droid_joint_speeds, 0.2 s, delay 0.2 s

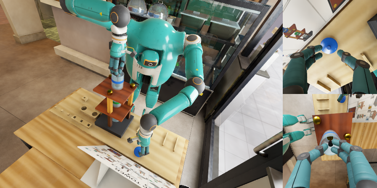R joints 117 57 -77 104 112 -91 84, 425 -93 396, 2 1 -100, 98 -19 2, 8, tips 0 -13 145, 12 13 147, -12 10 147. L joints 83 28 -78 54 -98 74 -104, 579 110 67, 0 0 -100, -83 -55 0, 39, tips 0 28 146, 12 -27 147, -12 -27 147. Torso joints 468. Base. Camera 923 95 751, -74 -9 -67, -25 96 15

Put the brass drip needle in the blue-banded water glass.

[0.02, 0.01, 0.01, -0.01, 0.02, -0.03, -0.01, 0.89, 0.000, -0.005, -0.002, 0.000, 0.005, -0.002, 0.000, 0.000, 0.000, 0.00, 0.00, 0.00, 0.00, 0.00, 0.00, 0.00, 0.70, 0.000, 0.000, 0.000, 0.000, 0.000, 0.000, 0.000, 0.000, 0.000, 0.000, 0.000, 0.000, 0.00]
